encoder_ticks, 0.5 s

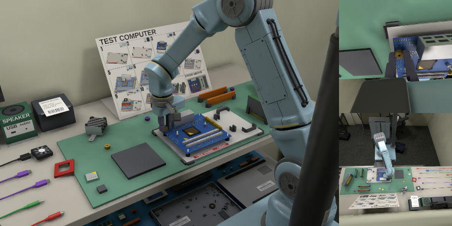R joints -2 29 13 111 -22 48 4, 513 99 51, 0 0 -100, 10 -100 0, 16. Torso joints 463. Base. Camera -257 564 625, 73 -46 -50, -55 -84 -2
2024,2373,2201,3317,1794,2590,2088,16,463,0,0,2048

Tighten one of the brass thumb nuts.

1884,2376,2009,3298,1931,2595,2661,9,463,0,0,2048
